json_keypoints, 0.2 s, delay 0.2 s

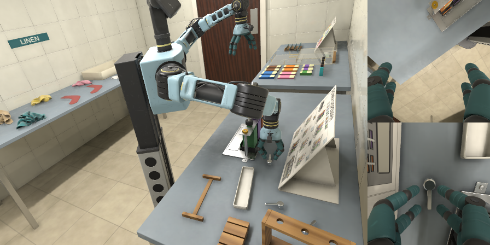R 432 -177 40, -5 -10 -99, -93 37 1, 27, tips 19 -22 131, 19 21 131, -19 21 131, -19 -21 131. L 439 288 401, 0 0 -100, -93 -36 0, 112, tips 19 66 131, 19 -67 131, -19 -66 131, -19 66 131. Base. Camera 153 -1004 686, -7 89 -46, 99 -1 -17
{"right": {"points": [437.1, -165.1, 159.1, 453.3, -185.2, 39.6, 409.8, -168.1, 40.0], "thumb": [18.6, -21.9, 130.9], "index": [18.6, 21.0, 130.6], "middle": [-18.6, 21.1, 130.8], "ring": [-18.6, -20.9, 130.8]}, "left": {"points": [438.4, 287.1, 521.2, 377.2, 264.0, 401.0, 500.1, 311.2, 401.5], "thumb": [18.6, 66.2, 131.1], "index": [18.6, -66.6, 130.6], "middle": [-18.6, -65.9, 130.7], "ring": [-18.6, 65.8, 131.0]}, "base": [0.0, 0.0, 0.000]}

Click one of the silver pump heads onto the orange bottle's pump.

{"right": {"points": [444.1, -140.7, 142.1, 450.9, -187.1, 29.1, 407.0, -169.6, 29.1], "thumb": [18.7, -21.7, 130.9], "index": [18.6, 20.6, 130.6], "middle": [-18.6, 21.4, 130.7], "ring": [-18.6, -21.0, 130.6]}, "left": {"points": [438.2, 287.4, 521.2, 377.1, 264.4, 401.0, 499.8, 311.4, 401.4], "thumb": [18.6, 66.2, 130.7], "index": [18.6, -66.5, 130.6], "middle": [-18.6, -65.8, 130.8], "ring": [-18.6, 65.1, 131.3]}, "base": [-0.1, 0.2, 0.000]}
